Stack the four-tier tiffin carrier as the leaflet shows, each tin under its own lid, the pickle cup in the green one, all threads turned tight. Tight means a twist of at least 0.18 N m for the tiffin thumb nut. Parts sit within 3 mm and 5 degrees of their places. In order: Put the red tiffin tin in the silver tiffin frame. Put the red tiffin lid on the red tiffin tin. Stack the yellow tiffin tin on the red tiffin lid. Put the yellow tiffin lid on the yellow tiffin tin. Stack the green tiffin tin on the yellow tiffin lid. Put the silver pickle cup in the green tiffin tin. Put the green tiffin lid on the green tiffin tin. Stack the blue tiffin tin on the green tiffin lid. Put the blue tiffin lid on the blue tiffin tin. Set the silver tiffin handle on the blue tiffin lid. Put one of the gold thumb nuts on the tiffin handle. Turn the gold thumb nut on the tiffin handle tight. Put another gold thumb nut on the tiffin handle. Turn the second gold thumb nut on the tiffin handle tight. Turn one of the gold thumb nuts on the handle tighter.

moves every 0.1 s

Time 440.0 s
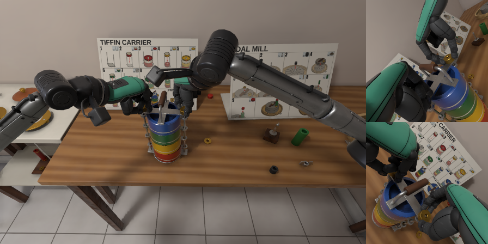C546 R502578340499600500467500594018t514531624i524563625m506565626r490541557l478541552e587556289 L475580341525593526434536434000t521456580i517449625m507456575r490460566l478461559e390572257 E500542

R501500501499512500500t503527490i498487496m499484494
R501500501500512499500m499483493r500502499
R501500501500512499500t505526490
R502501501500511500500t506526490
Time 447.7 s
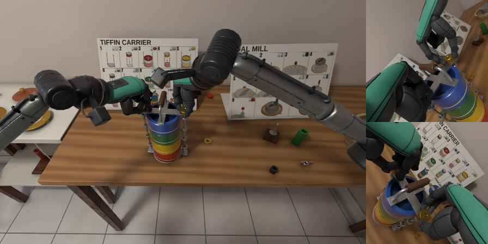C546 R502578340500600500459500591017t516531624i525563625m506564625r491540562l479539556e587558289 L475580341525593526434536434000t521456580i517449625m507456575r490460566l478461559e390572257 E500542

Rr500500497l500500498
hold
R500501501500502500500r499500497l500500498
R500501501500506500500
R500501501499509500500e496497503 Li500500499
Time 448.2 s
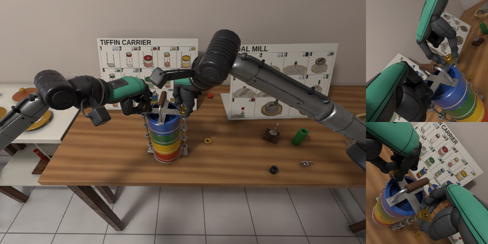C546 R502578340500600500463500593017t515532624i525563625m506565625r490540558l479540553e587558289 L475580341525593526434536434000t521456580i517449625m507456575r490460566l478461559e390572257 E500542

R500501501499510500500i496484494r500501499l500501499
R500501501500510500500t503523491i497486495m500488495
R500501501500510500500t505525491i497485495m500487495r500502499l500501499
R501500501500510499500t506527489i497484494m499486494l500501499 Li500500499
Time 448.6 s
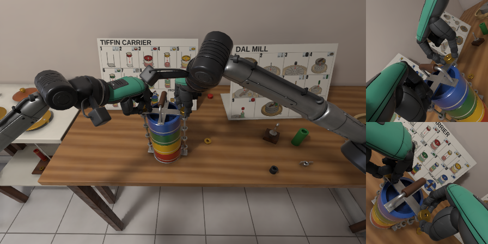C546 R502579340500600500476500597017t513532623i525562625m507565625r490541557l478541552e585557290 L475580341525593526434536434000t521456580i517449625m507456575r490460566l478461559e390572257 E500542

R501500501500510499500
R501501502500510500500r500502499
R501500502500510500500
R502500501499509500500t510527490
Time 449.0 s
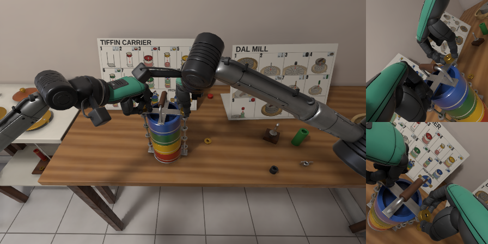C546 R502579340500600500488500599017t511532623i525562625m506565625r490543556l478542551e582558291 L475580341525593526434536434000t521456580i517449625m507456575r490460566l478461559e391572257 E500542

R502500502499507500500
R502500502500505499500
R502500501500504499500t512527489
R502500501500504500500
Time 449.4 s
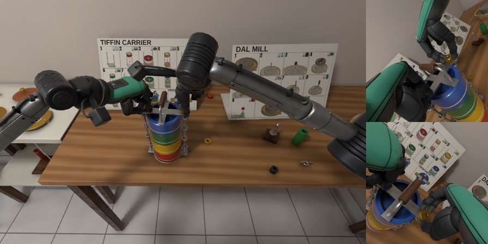C546 R502579339500600500497500600016t510532623i525561625m506565625r490543556l478542551e580558292 L475580341526593526434536434000t521456580i517449625m507456575r490460566l478461559e391572257 E500542

R502500502500504500500
hold
Rt512527489i496484494
hold
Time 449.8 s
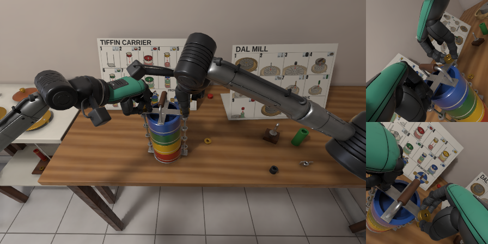C546 R502579340500600500500500600017t513532624i525562625m506565625r490543556l478542551e580558292 L475580341525593526434536434000t521456580i517449625m507456575r490460566l478461559e391572257 E500542

hold
R501500501500501500500
Rt508520493i497488496m500490496
Rt502506499i499496499m500497499
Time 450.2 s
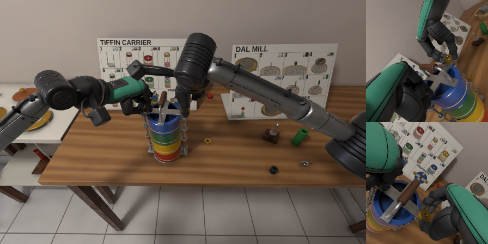C546 R502579339500600500501500600017t514532624i525562625m506565625r490543556l478542551e580558292 L475580341525593526434536434000t521456580i517449625m507456575r490460566l478461559e390572257 E500542

Rt500499500i500501500m500501500
Rt500499500i500501500m500501500
Rt500498500i500502500m500502500
Rt500498500m500502500 Li500501499
Rt501493500i499506500m500506500r500499502l500499501
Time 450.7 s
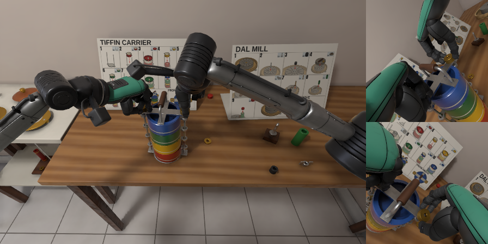C546 R502579339500600500501500600023t513529624i526566626m506568625r490543556l478542551e580558292 L475580341525593526434536434000t521456580i517449625m507456575r490460566l478461559e390572257 E500542

Rt501493500i499509499r500498504l500499504
Ri498507499m500503500r500497505l500499503
Rt501498500i499502500r500499506l501499505
Rt501499500r500499504
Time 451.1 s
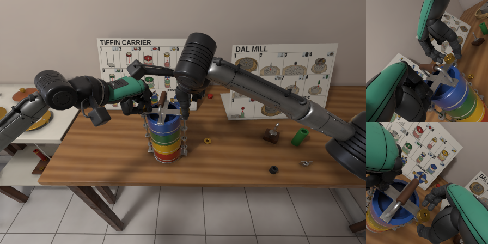C546 R502579339500600500501500600036t514522624i524573625m506573625r490540561l478540555e580558292 L475580341525593526434536434000t521456580i517449625m507456575r490460566l478461559e390572257 E500542

Rr500500504l500500503
Rl500500502
R500501501500496500500r500500502
R500501501500492500500
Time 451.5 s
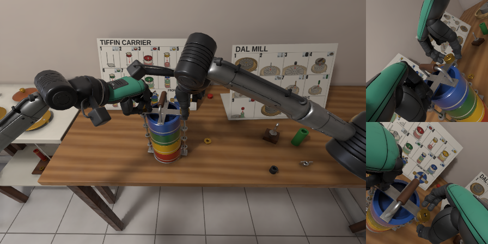C546 R502579339500600500499500600036t515522624i524572625m506573625r490540565l478540558e580558292 L475580341525593526434536434000t521456580i517449625m507456575r490460566l478461559e390572257 E500542

R500501501499488500500l500500501
R499500502499486500500
R499500502500484500500
R499501501500484500500
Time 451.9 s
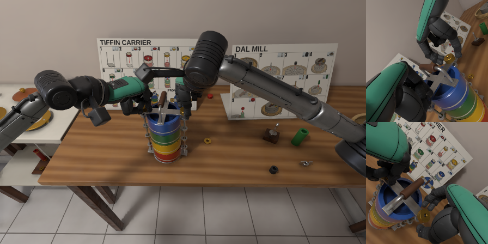C546 R502578340501600500479500598036t515522624i524572625m506573625r490540566l478540559e584558290 L475580341525593526434536434000t521456580i517449625m507456575r490460566l478461559e390572257 E500542

R500501501500485501500
R500500501499487501500e510497497
R500500501499491500500
R500500501500494500500
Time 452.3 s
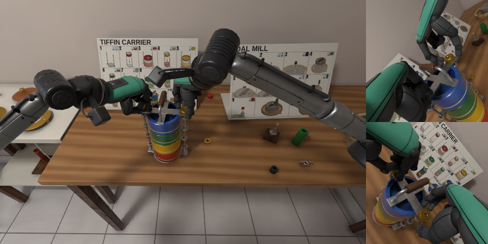C546 R502578339500600500462500593036t515522624i524572625m506573625r490540566l478540559e587557289 L475580341525593526434536434000t521456580i517449625m507456575r490460566l478461559e390572257 E500542

hold
hold
Ri500499500m500499500
Rt500504500i500495500m500495500
Ri500495500m500495500
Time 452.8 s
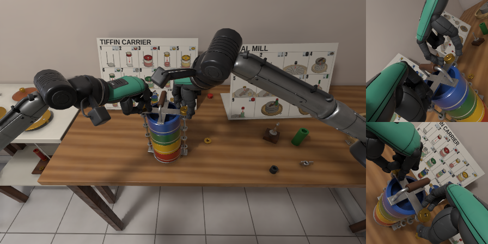C546 R502578339500600500459500591033t515522624i524571626m506571625r490540566l478540559e588557289 L475580341525593526434536434000t521456580i517449625m507456575r490460566l478461559e390572257 E500542

Ri500494500m500495500 Li500500499
Rt500503501i500494500m500495500
Rt500503501i500494500m500497500
R499501501t500504500i499500499m500500499
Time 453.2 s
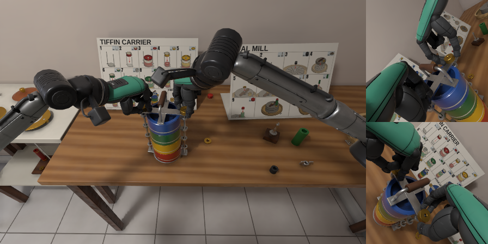C546 R502578339500600500459500591024t515527625i524565626m506566626r490540566l478540559e588557289 L475580340525593526434536434000t521456580i517449625m507456575r490460566l478461559e390572257 E500542

Rt500506499i499501499m500501499
Rt500503500
Rt501510497i499492498m500494498r500500499l501500499
Rt502518494i499487497m500488496r500500497l501500497
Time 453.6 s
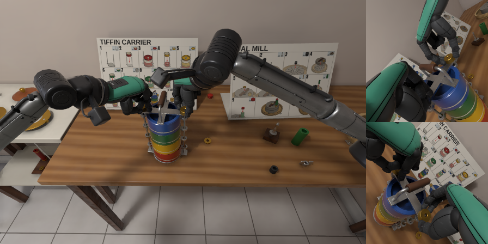C546 R502578339500600500459500591020t515530624i524565625m506566625r490540565l479540559e588557289 L475580341525593526434536434000t521456580i517449625m507456575r490460566l478461559e390572257 E500542

Rt503525491i498484496m499486495
Rt502525490r500500497l500500497
Rt502526490r500500497
Ri498486495m500487495l500501498
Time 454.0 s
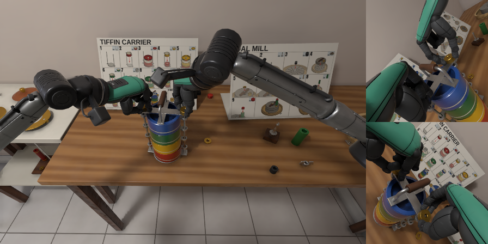C546 R502578339500600500459500591018t515531624i524563625m505565625r491540561l479540555e588557289 L475580340525593526434536434000t521456580i517449625m507456575r490460566l478461559e390572257 E500542

Rt502527490i498485495r500500497l501501498
Rt502527489l501501498
Rr500501497l500501498
R500500501500502500500l500500498
R500500501500506500500l500500498
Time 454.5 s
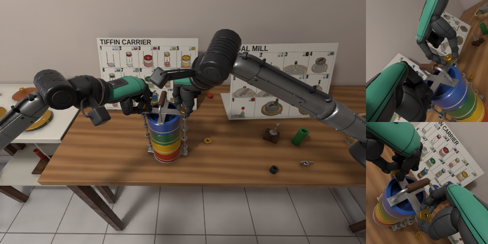C546 R502578339500600500461500592018t515531624i524563625m506565625r491541557l479541552e588557289 L475580340525593526434536434000t521456580i517449625m507456575r490460566l478461559e390572257 E500542

R500500502499509500500r499501499l500501499
R500500502499510500500 Li500499500
R501500501500510499500
R501500501500510499500m500486494r500501499
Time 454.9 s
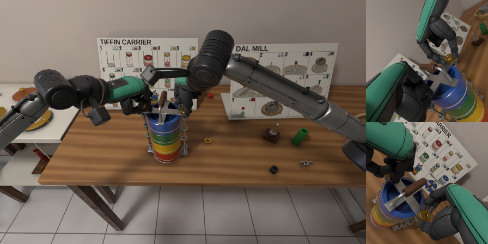C546 R502578339500600500473500596018t513531624i524562625m506565625r490542557l478542551e586557290 L475580340525593526434536434000t521456580i517449625m507456575r490460566l478461559e390572257 E500542

R501500502500510500500
R501500502500510500500
R501500501500510500500t507527489r500501499 Li500500499
R501500502500510499500
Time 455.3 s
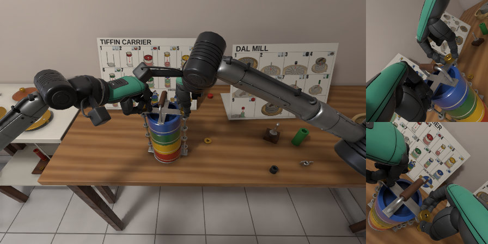C546 R502578339500600500489499599017t511531624i525561625m507566625r490543556l478542551e583558291 L475580340525593526434536434000t521456580i517449625m507456575r490460566l478461559e390572257 E500542

R501500502499510499500m498484493
R502500502499511500500
R502500501500508500500t510527489
R502500501500504499500
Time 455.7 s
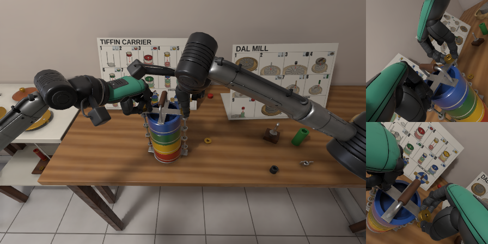C546 R502578339500600500500500600016t510532623i525561625m506565625r490543556l478542551e580558292 L475580340526593526434536434000t521456580i517449625m507456575r490460566l478461559e391572257 E500542

R502500502t512527489 Li500501499
hold
hold
R500500501500500500500
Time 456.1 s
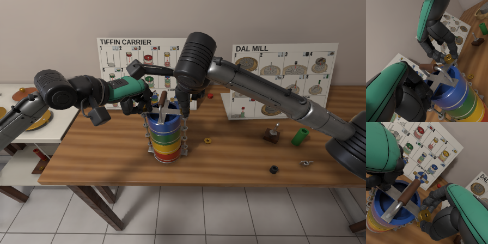C546 R502578339500600500501500600016t511532624i525561625m506565625r490543556l478542551e580558292 L475580340525593526434536434000t521456580i517449625m507456575r490460566l478461559e390572257 E500542

Rt512527489
Li500501499
hold
Rt513527489i496486495
